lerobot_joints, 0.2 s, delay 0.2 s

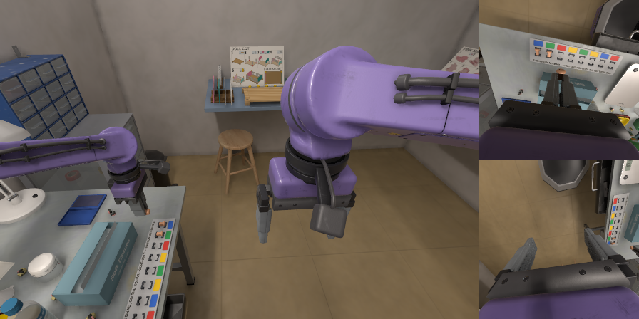R joints 152 39 67 116 -5 -109 102, 341 -108 375, 0 0 -100, 0 100 0, 94. L joints 133 28 33 86 -25 -78 140, 565 235 187, 0 0 -100, -100 2 0, 9. Torso joints 688. Base. Camera 136 -7 668, 80 -6 -60, -7 -100 0
{"right_j1.pos": 152.1, "right_j2.pos": 39.3, "right_j3.pos": 67.4, "right_j4.pos": 116.2, "right_j5.pos": -5.2, "right_j6.pos": -109.4, "right_j7.pos": 102.2, "right_grip.pos": 100, "left_j1.pos": 132.6, "left_j2.pos": 28.0, "left_j3.pos": 32.6, "left_j4.pos": 86.1, "left_j5.pos": -24.7, "left_j6.pos": -78.0, "left_j7.pos": 140.2, "left_grip.pos": 10, "t1.pos": 688.0, "forward.pos": 0.0, "left.pos": 0.0, "turn_left.pos": 0.0}

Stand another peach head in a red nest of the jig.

{"right_j1.pos": 152.0, "right_j2.pos": 38.9, "right_j3.pos": 67.4, "right_j4.pos": 116.1, "right_j5.pos": -5.2, "right_j6.pos": -109.2, "right_j7.pos": 102.2, "right_grip.pos": 100, "left_j1.pos": 132.9, "left_j2.pos": 28.2, "left_j3.pos": 32.2, "left_j4.pos": 86.4, "left_j5.pos": -24.7, "left_j6.pos": -77.8, "left_j7.pos": 140.5, "left_grip.pos": 8, "t1.pos": 688.0, "forward.pos": -2.2, "left.pos": 0.0, "turn_left.pos": -1.0}
